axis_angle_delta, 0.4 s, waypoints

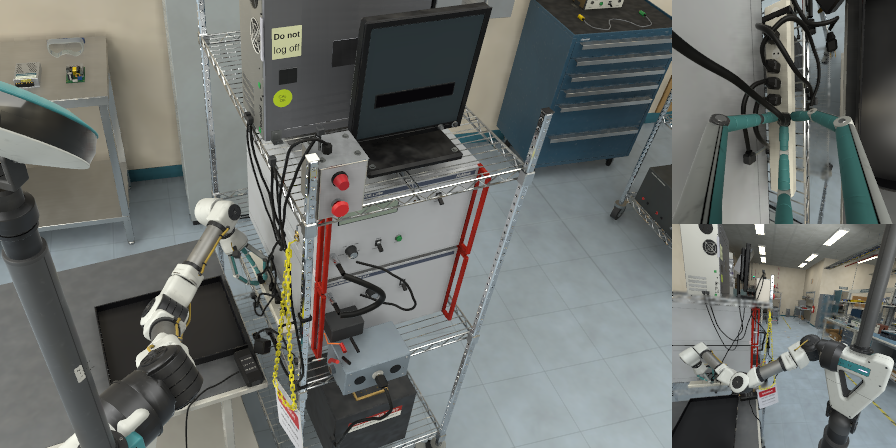R 300 -810 83, -44 -21 -87, 81 33 -49, 16, tips 0 -15 197, 13 10 199, -10 6 198. Base. Camera -616 267 1608, 38 -63 -67, -82 -57 6

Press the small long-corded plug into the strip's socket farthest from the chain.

position: -0.2 -0.1 0.2; rotation: 0.77 -0.63 0.00 0.7; gripper: 0.1; thumb: 0.0 1.6 -0.5; index: -2.3 -1.6 -1.0; middle: 1.9 -1.1 -0.9
base: 0.0 0.0 0.0
